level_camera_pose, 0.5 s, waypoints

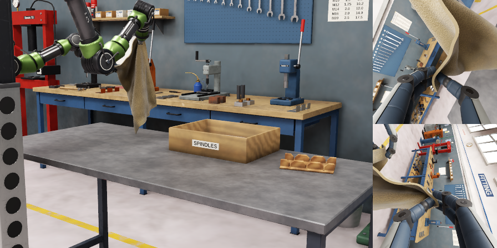R -225 -31 2282, -19 16 97, -3 -99 15, 0, tips 0 -7 145, 12 4 147, -12 5 148. L -362 126 2346, 73 28 62, 8 87 -49, 0, tips 0 11 146, 12 -6 148, -12 -5 148. Base. Camera 458, 0 17 99, 100 0 0
R444492820481516597497401515000t500500500i500500500m500500500 L410531837573528562508587451000t500500500i500500500m500500500 B500500500

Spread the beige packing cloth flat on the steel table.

R456497817499520598505402520000t500525487i500481490m500479489 L413518844565528571495594467000t500476487i500521490m500520490
